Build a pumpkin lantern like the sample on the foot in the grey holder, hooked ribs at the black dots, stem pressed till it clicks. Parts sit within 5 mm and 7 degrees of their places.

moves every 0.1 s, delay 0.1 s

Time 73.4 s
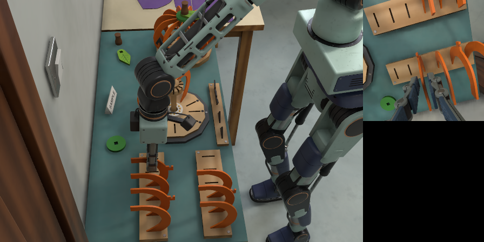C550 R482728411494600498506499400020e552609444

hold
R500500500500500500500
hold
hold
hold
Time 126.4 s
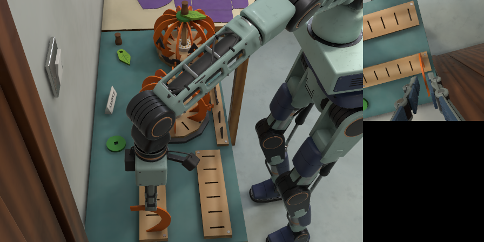C550 R484720378495600500505500400020e553627432

R501520500
R501516500
R500508499
R500503500
hold
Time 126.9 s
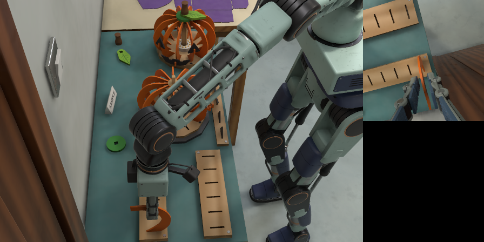C550 R484727378495600499505500400020e552630431

R500500500500500500480
hold
hold
hold
hold
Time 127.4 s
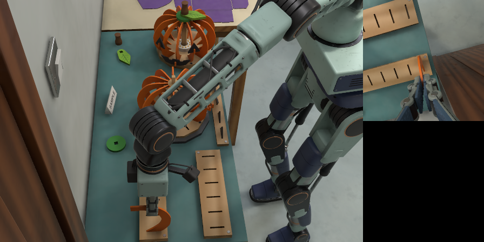C550 R484727378495600499505500400004e552630431

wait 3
R500494500
R500488500
R500483500e505493500
R500482502
R503481510500503500500
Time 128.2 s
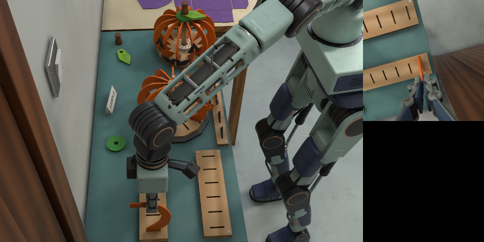C550 R484722378495600499505499400003e554627431

R505479522500508500500
R509477537500513500500
R512475549501518500500
R513475556501520499500
R513476558501521499500
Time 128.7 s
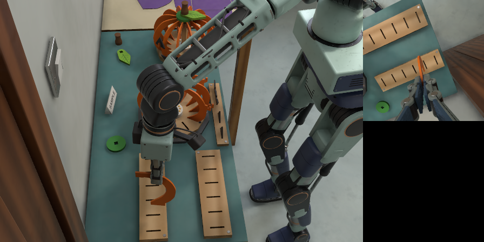C550 R489710396494600500483499401003e563604439

R514476560501522499500
R515475560501522499500
R514475560501522499500
R513477559502522499500e521475523
R513477559502522500500e521477524
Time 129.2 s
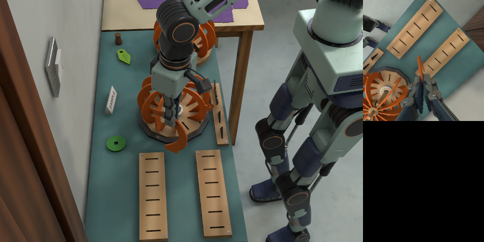C550 R497697428495600501446498416003e574586454

R514480559502522500500e519479526
R514494559501521500500e513484523
R512513556501520499500
R508536538501514499500
R504553520501507500500
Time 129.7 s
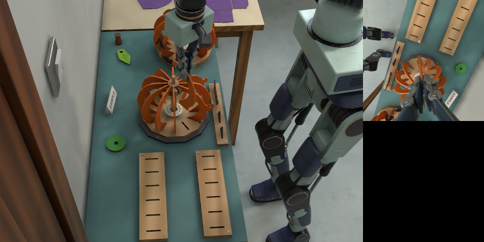C550 R504696458497600503418499443003e578579464

R501556508502503501500
R500548502
R500533500
R500522500
R500511500
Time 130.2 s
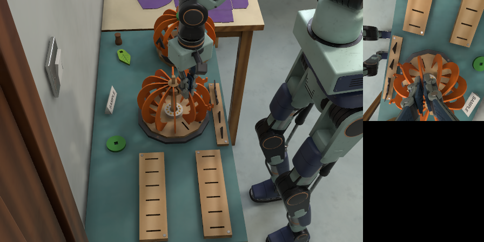C550 R505720461496600505416500446003e568588456

R500505499
R500501500
hold
hold
hold
hold
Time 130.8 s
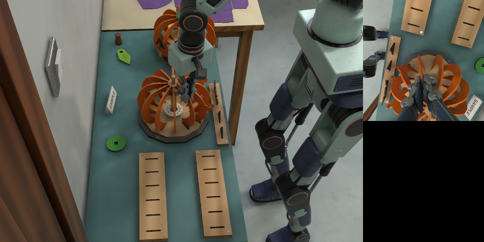C550 R505722461496600505416499446003e567588456

R499501500500500499500
R498502500
R499503501499500499500
R499503501
R499504501
R499504500
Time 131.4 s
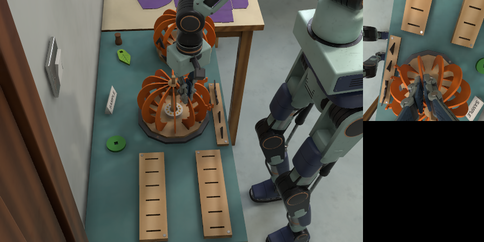C550 R504723462498600504416500446003e565589456

R500505500
R500505500499500499500
R500499500500500500500
R500496500500500500500
hold
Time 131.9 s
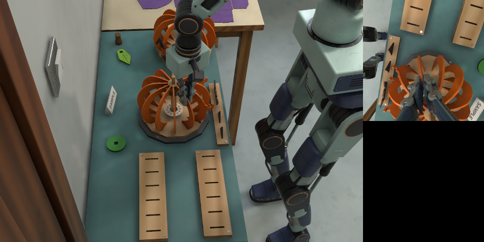C550 R504725462498600504416500446003e564590457

hold
hold
hold
hold
R499499500
R499497500
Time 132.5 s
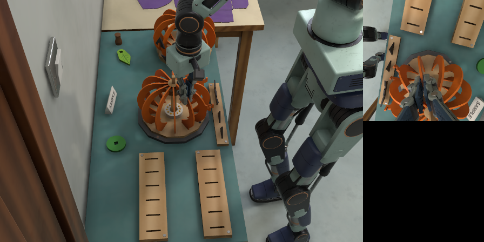C550 R504724462498600504416500446003e564590457

hold
R500499499
R500502500
R500504500500500499500
R500505501499500499500
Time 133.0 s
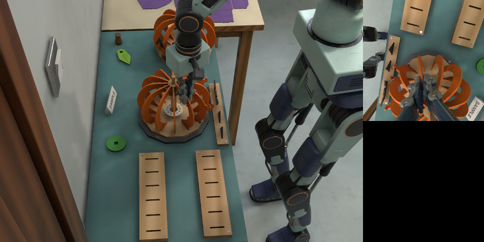C550 R504724462499600504416501446003e564590456

R499506501
R500507500
R500506500
hold
hold
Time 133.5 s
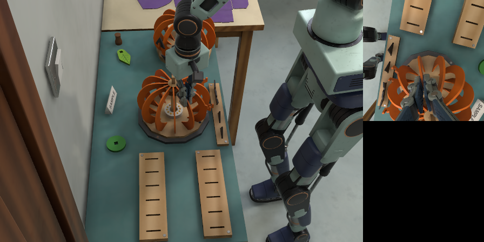C550 R504727462499600503416501446003e562591457

hold
R500500500500500500510
hold
hold
hold
R500492500
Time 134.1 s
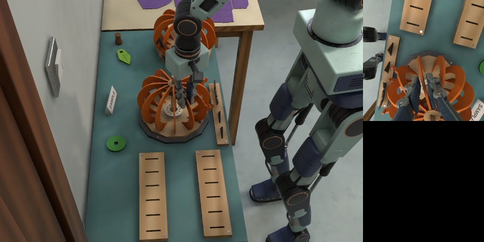C550 R504727462499600503416501446016e562591457

R500478500
R492471498500495500500
R477475493500486501500
R462482489500478501540
R452487487500471501540
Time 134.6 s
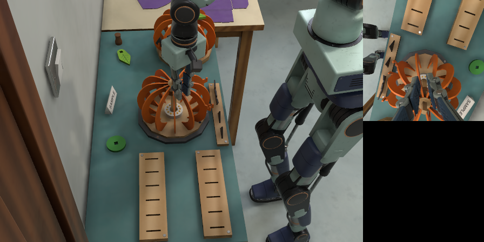C550 R497716460497600503424500435016e564588460

R446491485500467501540
R445495484500467502540
R447504485499468503539
R451519486500470503500
R456534488500474503500
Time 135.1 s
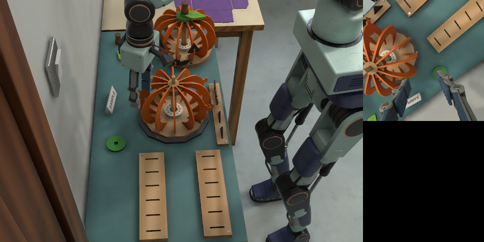C550 R471713453494600501468499405064e550598461

R464544489500479503500
R475547492500485503500
R486546495500491502500e482533496
R493538497499496501500e488525496
R498527499499499501500
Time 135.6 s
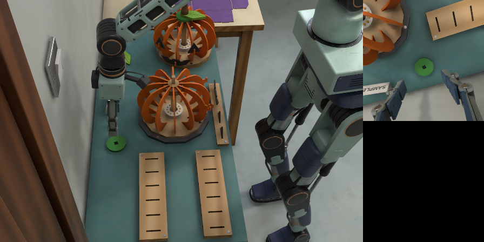C550 R454737448492600499504500400075e533621461

R500515500
R501508500
hold
hold
hold
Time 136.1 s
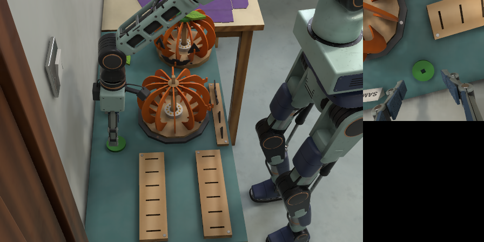C550 R454743448491600499504499400075e532623461

R501508499
R501516499
R500522500
R500523500
R500521500
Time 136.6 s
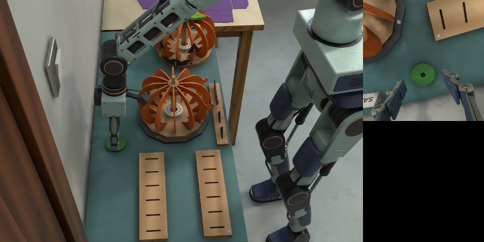C550 R454748448491600499504499400075e530627460

R500515500
R500507500
hold
hold
R500500500500499500470
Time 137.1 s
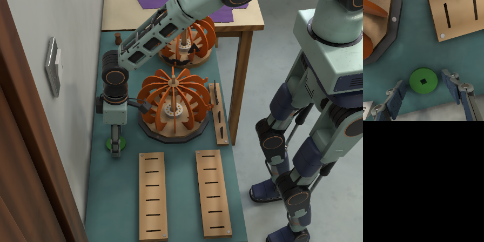C550 R454755448491600499504499400075e529632460

hold
hold
hold
hold
hold
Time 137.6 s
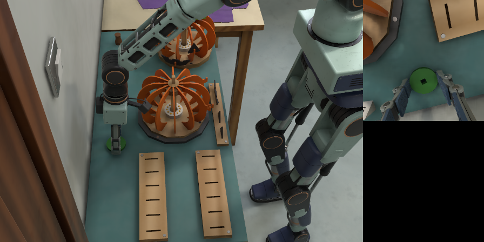C550 R454755448491600499505499400054e529632460

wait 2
R500490500
R501478500
R503465502500501500500
R505457504
R510450508500502500500
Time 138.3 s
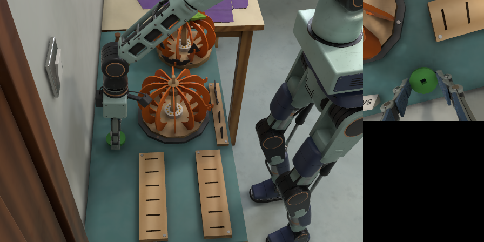C550 R455744449490599498504499400054e533621461

R516449512500503499500
R523450516501504499500
R529454520501504499500
R535460523500505499500
R538465527500506499500
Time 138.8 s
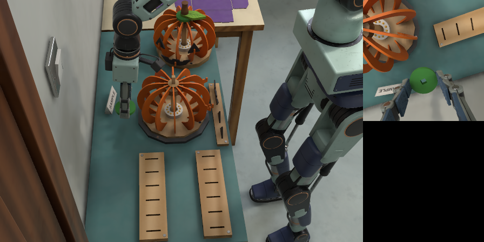C550 R465720455489599499499499400054e544601465

R542474530501507499500
R545483531501507498500
R542494529501507498500
R538501526500506498500
R527507518501504499500
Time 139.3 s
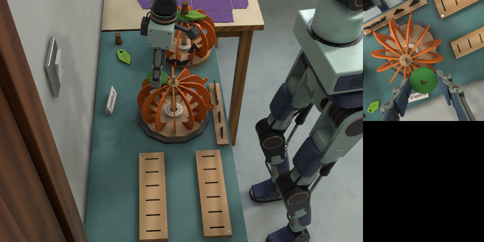C550 R487708471490599500487499401054e562583473

R515509511e505499499
R506507504
R502504501
R500501500500501500500
hold
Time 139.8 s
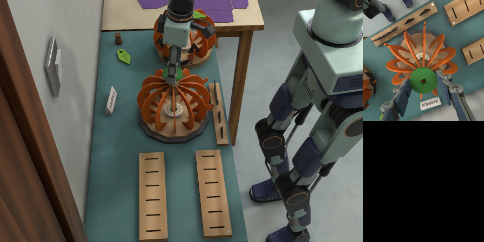C550 R495712476491600501483500401054e565581474

hold
hold
R500501500
R501502500
R502504500
R501504500
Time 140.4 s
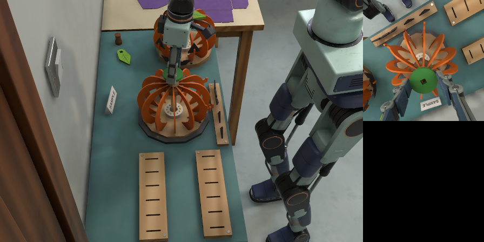C550 R495712476491600501483500402054e565581474

R500505500
R500505500
R500506500
R500506499
R501506499
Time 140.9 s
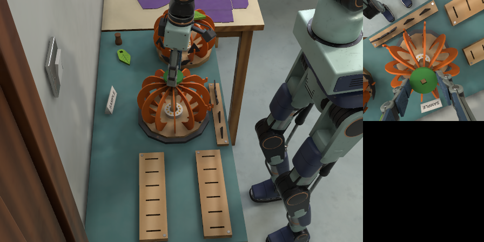C550 R496715476491600501483500402054e563582474

R501506499
R500505499
R500505499
R500506499
R500506499
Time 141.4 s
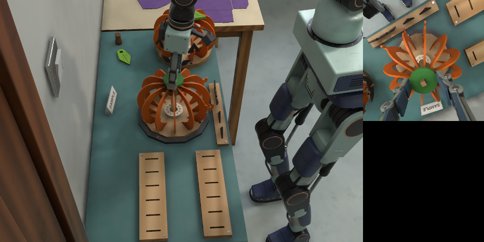C550 R496718476491600501483500402054e561584473

R500505500
hold
hold
hold
R500500499500500500517
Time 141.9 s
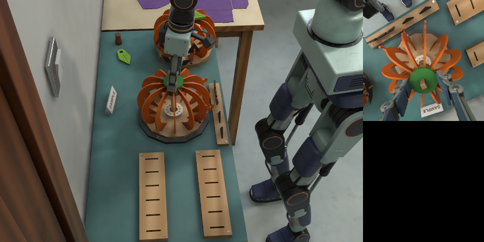C550 R496719476491600501483500402054e561584473

hold
R500500500
hold
hold
hold
R500492500
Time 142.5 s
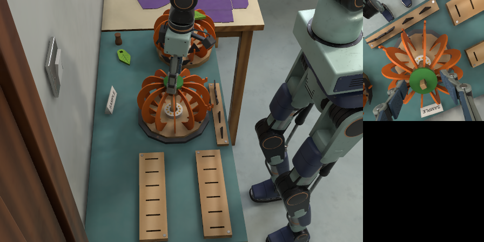C550 R496719476491600501483500402071e561584473

R500478500
R495476508500503500500
R486489522500509500500
R476505535501514499488
R471514543501517499500
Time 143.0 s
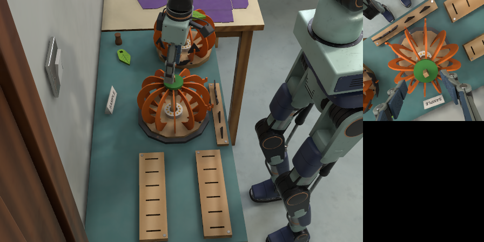C550 R492712482491600502474500403071e560584475

R469518546501518500500
R470519547501518501500
R469520547501519502500
R469521547501519502500
R469520546502518502500
